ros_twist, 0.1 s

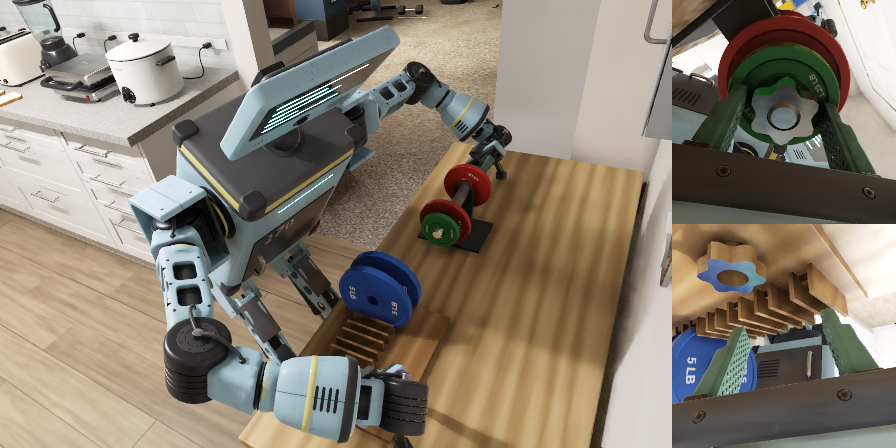R 483 -203 83, -67 25 -70, -26 -96 -9, 63. L 311 487 97, 20 -98 -1, 70 13 71, 63. Base. Camera 875 -553 884, -59 52 -62, 73 67 -13

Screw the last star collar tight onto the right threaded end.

right_twist: {linear: {x: 0.046, y: 0.066, z: -0.054}, angular: {x: -0.13, y: 0.51, z: -0.10}}
right_gripper: {position: 0.063}
left_twist: {linear: {x: 0.000, y: 0.000, z: 0.000}, angular: {x: 0.00, y: 0.00, z: 0.00}}
left_gripper: {position: 0.063}
cmd_vel: {linear: {x: 0.000, y: 0.000}, angular: {z: 0.00}}
